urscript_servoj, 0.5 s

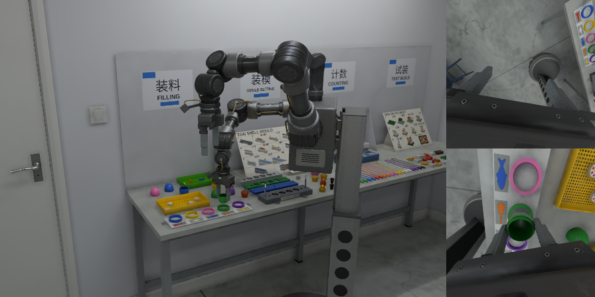R joints 89 -3 -118 90 -62 -1 -61, 465 -7 874, 0 0 -100, 90 -44 0, 52. L joints 0 138 4 108 -75 46 116, 358 522 1286, 0 0 -100, 0 -100 0, 110. Torso joints 802. Base. Camera -42 1758 1660, 26 -92 -28, -96 -27 0
servoj([1.5595, -0.0531, -2.0572, 1.5701, -1.0895, -0.0111, -1.0648]) # right
rq_move(133) # right
servoj([-0.0066, 2.4071, 0.0730, 1.8783, -1.3014, 0.8046, 2.0291]) # left
rq_move(0) # left
set_torso([0.802])
set_base([0.000, 0.000, 0.0000])

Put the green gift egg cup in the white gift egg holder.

servoj([1.4931, -0.0672, -2.0960, 1.5048, -1.0508, -0.0471, -1.1080]) # right
rq_move(138) # right
set_base([0.000, 0.000, 0.0004])
